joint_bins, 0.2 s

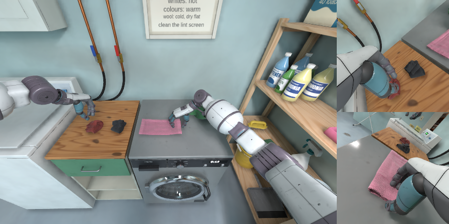R joints 66 23 -47 65 87 -76 -67, 784 -66 874, -1 10 -99, 0 99 10, 44, tips 21 26 153, 30 90 155, 6 90 154. L joints 124 74 -122 106 72 -42 32, 691 430 1047, 1 0 -100, -99 17 -1, 14, tips 21 -41 153, 29 -76 155, 6 -76 155. Torso joints 531. Base. Head 0 40. Camera 160 0 1517, 76 0 -64, 0 -100 0

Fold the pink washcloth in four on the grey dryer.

127 128 129 128 129 128 127 85 128 132 128 128 126 128 128 126 128 128 128 128 128 128 128 128 31 128 128 128 128 128 128 128 128 128 128 128 128 128 128 128
